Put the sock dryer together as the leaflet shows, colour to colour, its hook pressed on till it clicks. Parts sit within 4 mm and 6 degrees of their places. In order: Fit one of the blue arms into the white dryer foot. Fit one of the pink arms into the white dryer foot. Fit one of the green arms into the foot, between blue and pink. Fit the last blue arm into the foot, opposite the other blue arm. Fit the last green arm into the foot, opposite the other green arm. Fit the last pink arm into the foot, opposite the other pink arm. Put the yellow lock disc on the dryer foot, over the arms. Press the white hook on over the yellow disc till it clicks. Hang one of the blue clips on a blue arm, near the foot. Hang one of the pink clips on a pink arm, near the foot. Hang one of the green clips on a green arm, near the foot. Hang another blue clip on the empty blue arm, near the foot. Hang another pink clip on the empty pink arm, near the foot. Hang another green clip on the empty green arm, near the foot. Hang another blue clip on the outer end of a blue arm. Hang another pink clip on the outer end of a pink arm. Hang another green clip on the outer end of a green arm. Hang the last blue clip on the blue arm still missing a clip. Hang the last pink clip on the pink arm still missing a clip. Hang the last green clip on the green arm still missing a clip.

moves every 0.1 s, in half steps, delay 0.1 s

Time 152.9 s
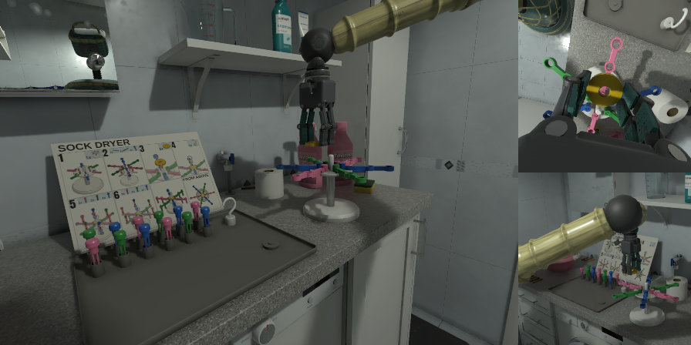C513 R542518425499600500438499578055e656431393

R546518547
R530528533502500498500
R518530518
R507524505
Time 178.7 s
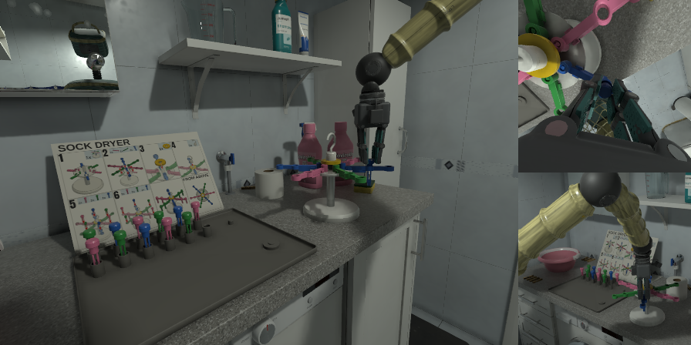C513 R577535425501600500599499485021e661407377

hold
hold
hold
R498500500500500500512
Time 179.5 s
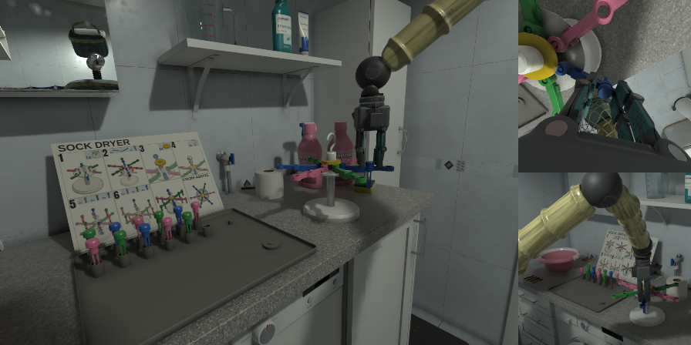C513 R577536425501600500599499485033e661407377

R498472498
R487464492
R465462480500496500500
R438470469500492500500
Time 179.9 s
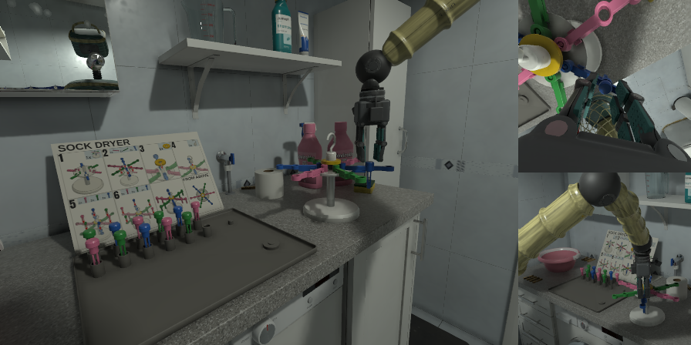C513 R575530424501600500599499485033e660404375

R411482462500490500500
R391492463500488500500
R383498468500486500500
R382504474500484500500
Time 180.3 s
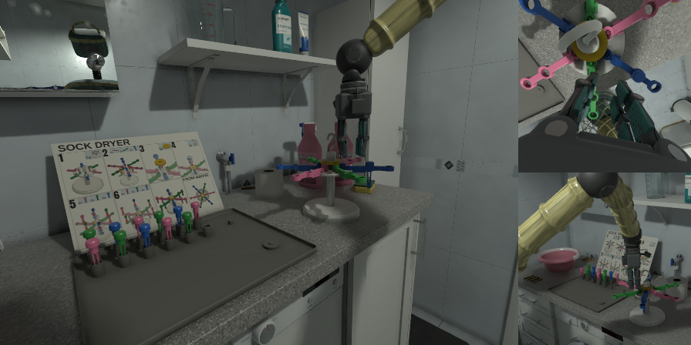C513 R554527417501600500600499493033e642401378

R381506480500482502500
R379508484500480502500
R380512488500480502500e397518516
R380514492500480502500e399522514
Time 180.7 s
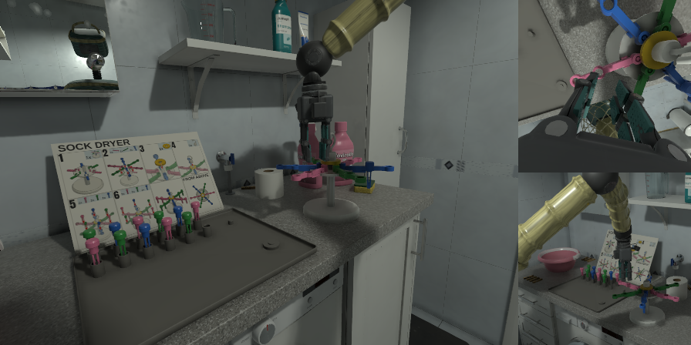C513 R529529413502600500600498508033e619404382

R379514496500478502500e401530512
R379514500500478502500e402536510
R379516502500480502500e404542507
R379518502500480502500e404546505
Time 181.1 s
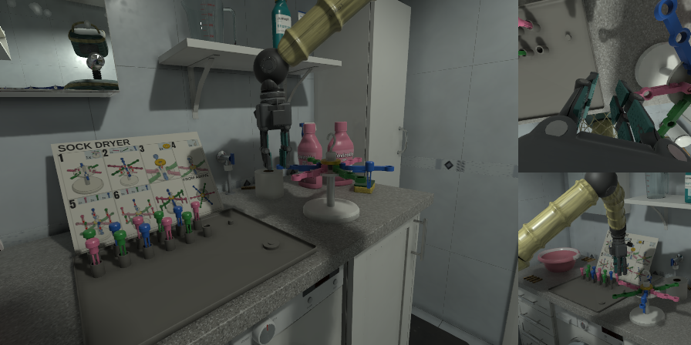C513 R502532412501600500597499524033e597411384

R380520504500482502500e403550502
R380520506500482504500e403552498
R382524508500484504500e405558493
R386528510502486502500e404564491
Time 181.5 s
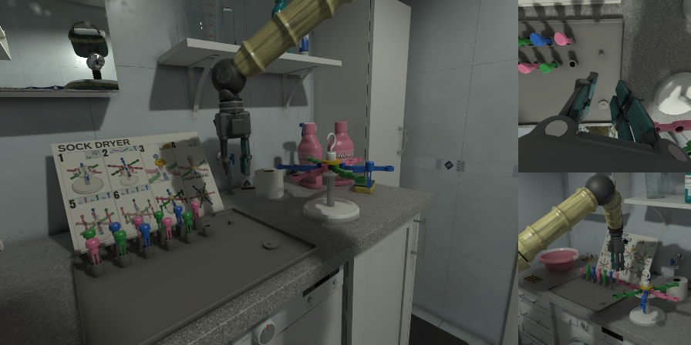C513 R476536413501600499593500537033e575423384

R395532511502488502500e410568489
R413534510502490502500
R438536507502494502500
R460530505
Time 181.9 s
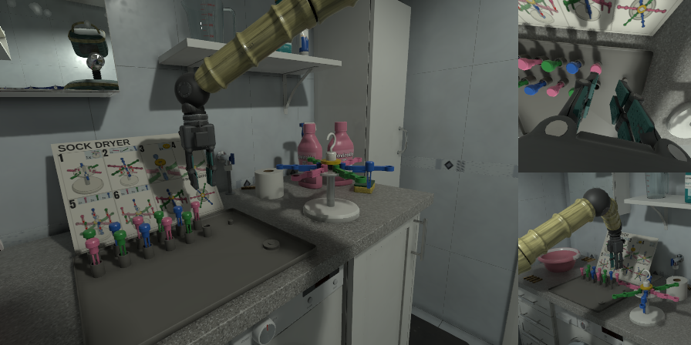C513 R455544415501600499589499545033e558437382

R482524504
R494516503
R500510502
hold
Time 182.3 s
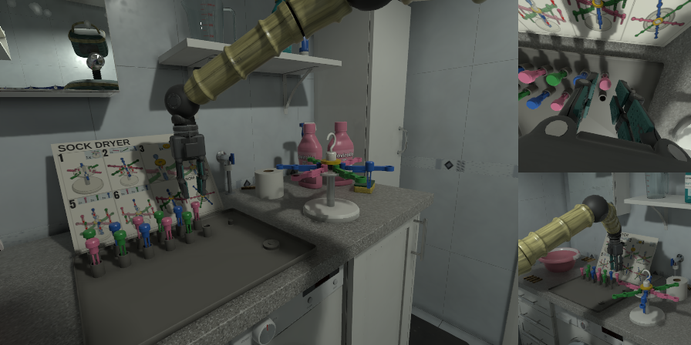C513 R451549416500600500589500545033e555441381

hold
R500500500
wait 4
R502500500
hold
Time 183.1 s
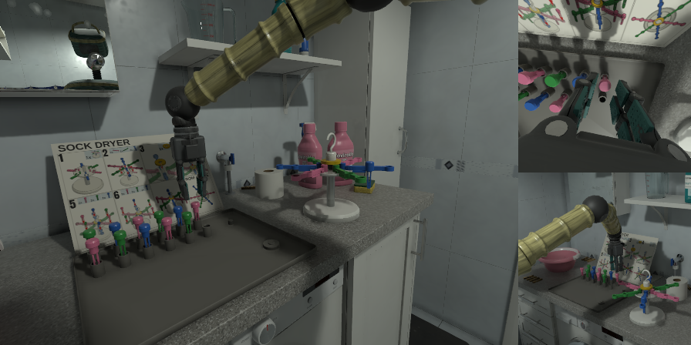C513 R451549416500600500589500545033e555441382

hold
hold
R500512498
R500524498500498500500
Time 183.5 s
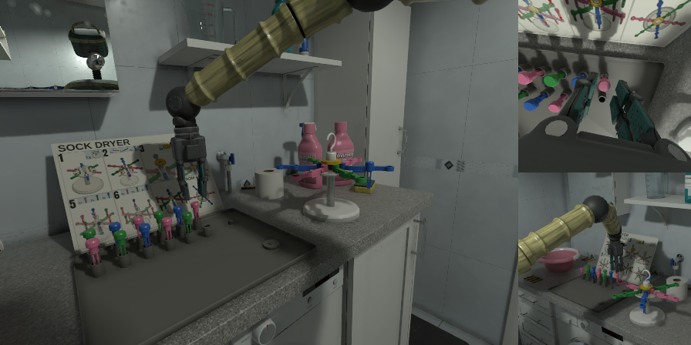C513 R452550416500600500589500545033e555441382

R500530498
R500524500
R502516498
R502510498
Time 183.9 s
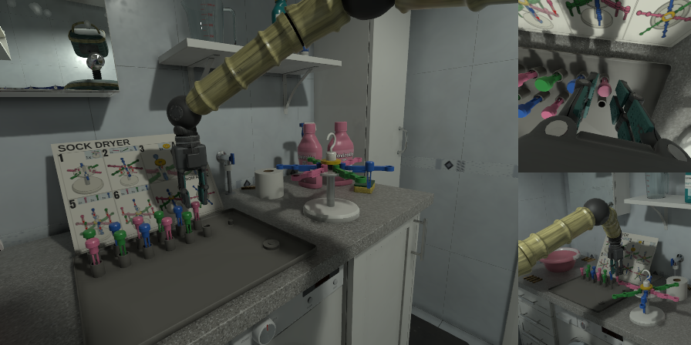C513 R452555416500600500589500546033e554444382

hold
hold
R500498500500500500468
hold
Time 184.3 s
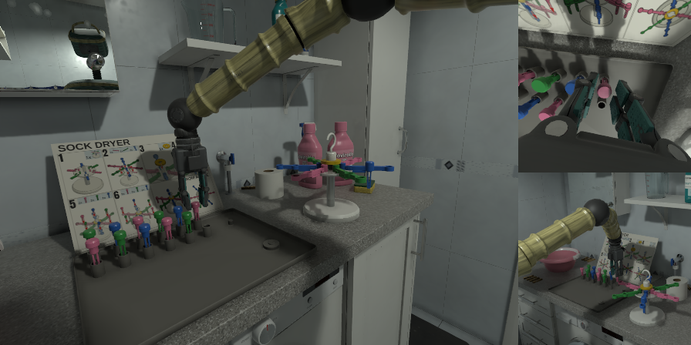C513 R452556416500600500589500546031e554445382

hold
hold
hold
hold
R500480498
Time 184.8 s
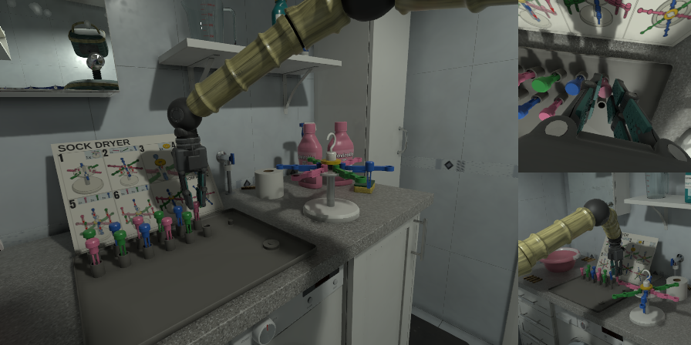C513 R452556416500600500589500546021e554445382

R500460498
R506446499
R518440498
R546438497e547440504
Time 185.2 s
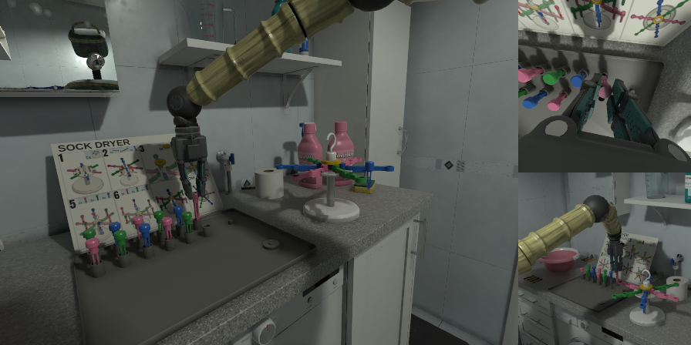C513 R453545416500600500589500546021e558438382

R576442495e572428510
R600442494
R614444496
R619446498
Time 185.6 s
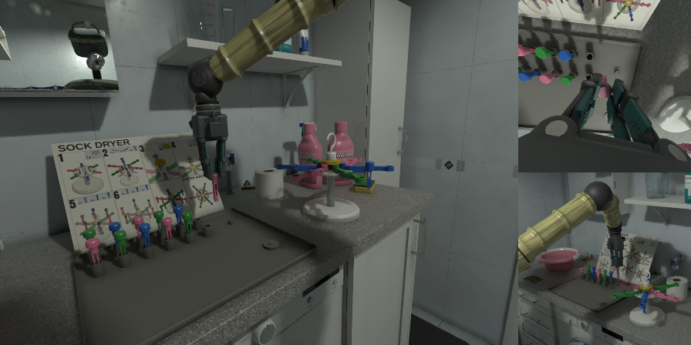C513 R474533415499600501589500546021e578422385

R619446500
R621448502
R621450504498498498500
R620450508e616464494
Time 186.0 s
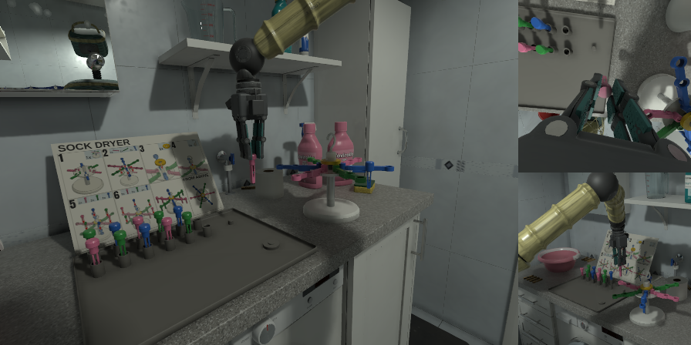C513 R500522415499600501589501546021e604411386

R620452514
R619454518
R619454522
R620456528
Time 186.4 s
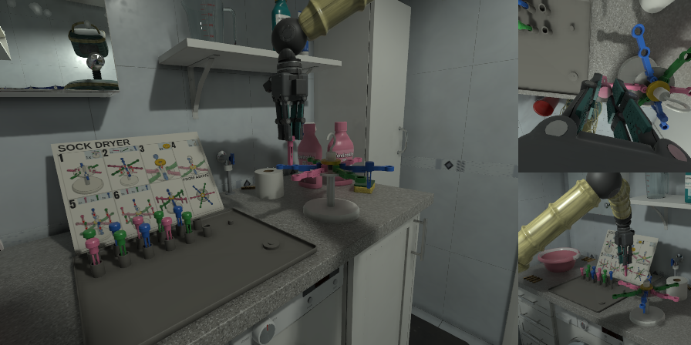C513 R526511418499600500588501547021e631406383

R621458534500498498500
R616462544
R611466553
R606474564500500496500
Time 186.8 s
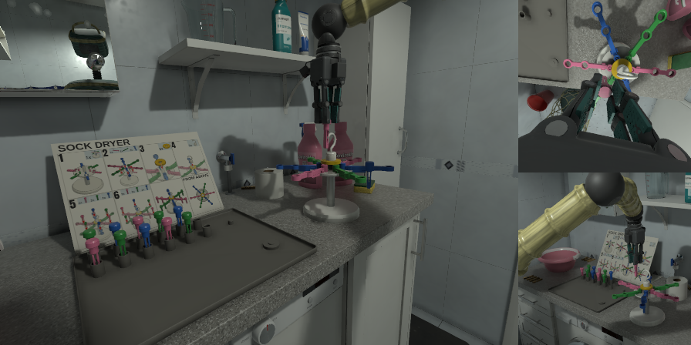C513 R551503427498600500588501548021e657409380

R599484573
R582498577
R563514573
R543530557
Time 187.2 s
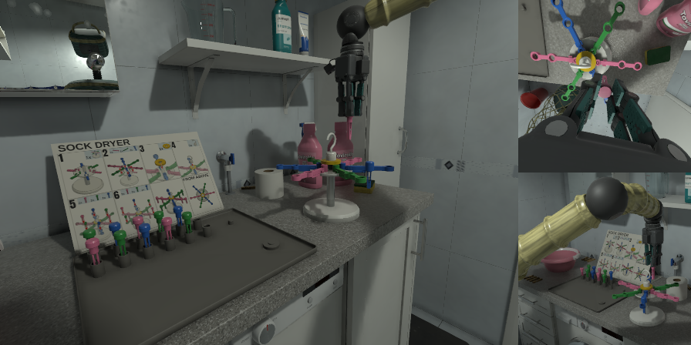C513 R570502443499600499588501548021e669416380

R525540539
R513536521
R505526507
R500514502
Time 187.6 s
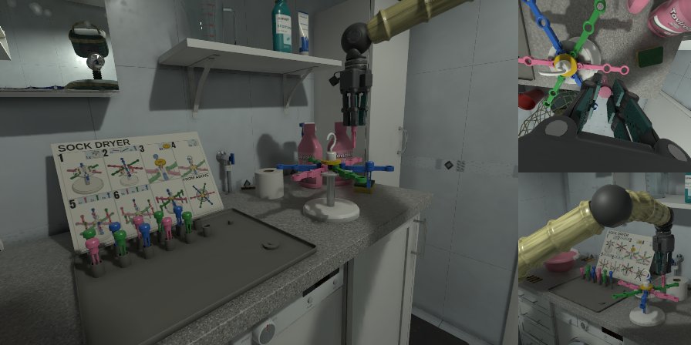C513 R574510449500600500588500548021e669420382

R498508500
hold
hold
hold
hold
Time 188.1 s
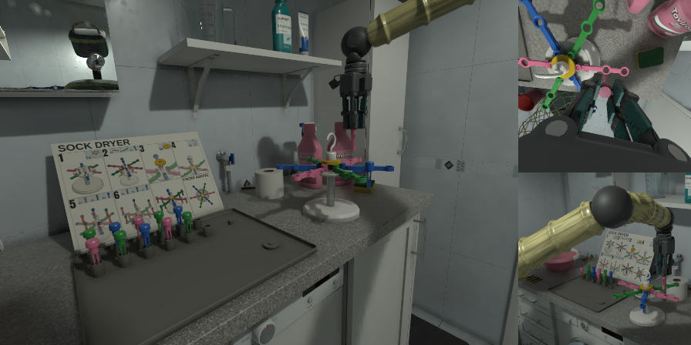C513 R574511449500600500588500548021e669420383

hold
hold
R498498496
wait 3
R497506506
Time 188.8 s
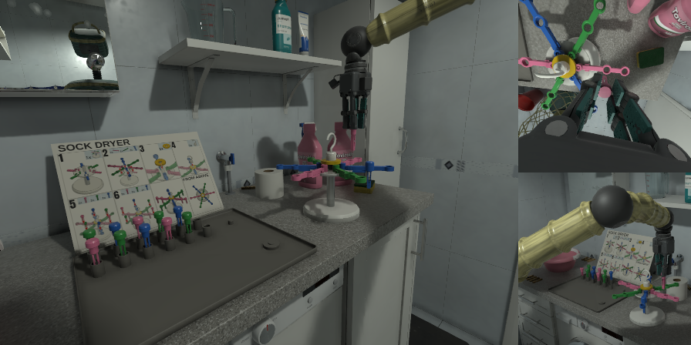C513 R573511449500600500588500548021e668420383

R493514513502498498500
R491520511
R493524507502500500500
R498534502
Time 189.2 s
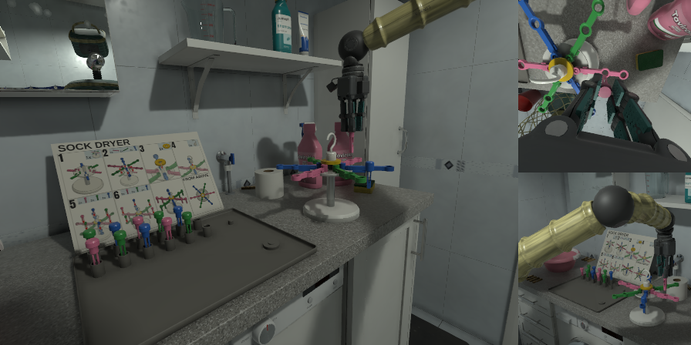C513 R572515451501600500587499548021e665421385

R500544500
R500554500
R498556498
R498550498
